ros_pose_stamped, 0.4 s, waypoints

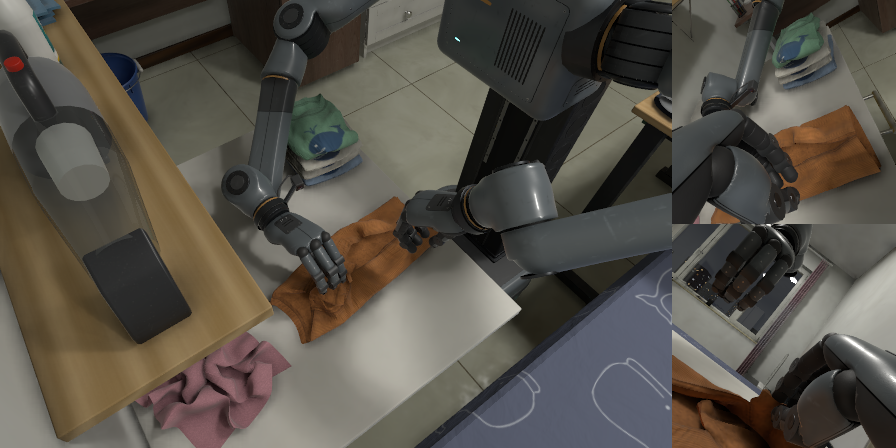R 547 110 790, -8 71 -70, -8 70 71, 0, tips 17 43 121, 24 57 124, 6 56 124, -13 53 121. L 401 173 862, -4 4 -100, -35 94 6, 5, tips 17 -38 122, 24 -58 124, 6 -61 124, -14 -61 121. Base. Camera 768 425 1496, -33 -47 -82, -81 58 0
right_pose: {position: {x: 0.5469, y: 0.1098, z: 0.7904}, orientation: {x: 0.053, y: -0.921, z: -0.385, w: 0.023}}
right_gripper: {position: 0.0000}
right_thumb: {thumb_x: 0.0172, thumb_y: 0.0433, thumb_z: 0.1208}
right_index: {index_x: 0.0244, index_y: 0.0572, index_z: 0.1239}
right_middle: {middle_x: 0.0056, middle_y: 0.0557, middle_z: 0.1235}
right_ring: {ring_x: -0.0131, ring_y: 0.0530, ring_z: 0.1210}
left_pose: {position: {x: 0.4014, y: 0.1729, z: 0.8616}, orientation: {x: 0.176, y: -0.984, z: -0.026, w: 0.017}}
left_gripper: {position: 0.0049}
left_thumb: {thumb_x: 0.0172, thumb_y: -0.0380, thumb_z: 0.1221}
left_index: {index_x: 0.0245, index_y: -0.0578, index_z: 0.1238}
left_middle: {middle_x: 0.0056, middle_y: -0.0609, middle_z: 0.1240}
left_ring: {ring_x: -0.0138, ring_y: -0.0606, ring_z: 0.1213}
base: {forward: 0.0000, left: 0.0000, turn_left: 0.000}

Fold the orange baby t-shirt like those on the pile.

right_pose: {position: {x: 0.5463, y: 0.1104, z: 0.7908}, orientation: {x: 0.053, y: -0.921, z: -0.385, w: 0.023}}
right_thumb: {thumb_x: 0.0187, thumb_y: 0.0530, thumb_z: 0.1168}
right_index: {index_x: 0.0234, index_y: 0.0492, index_z: 0.1209}
right_middle: {middle_x: 0.0056, middle_y: 0.0531, middle_z: 0.1221}
right_ring: {ring_x: -0.0132, ring_y: 0.0536, ring_z: 0.1210}
left_pose: {position: {x: 0.4063, y: 0.1702, z: 0.8543}, orientation: {x: 0.159, y: -0.987, z: -0.021, w: 0.016}}
left_gripper: {position: 0.0090}
left_thumb: {thumb_x: 0.0172, thumb_y: -0.0340, thumb_z: 0.1237}
left_index: {index_x: 0.0245, index_y: -0.0592, index_z: 0.1244}
left_middle: {middle_x: 0.0056, middle_y: -0.0603, middle_z: 0.1239}
left_ring: {ring_x: -0.0139, ring_y: -0.0600, ring_z: 0.1213}
base: {forward: 0.0001, left: 0.0000, turn_left: 0.000}
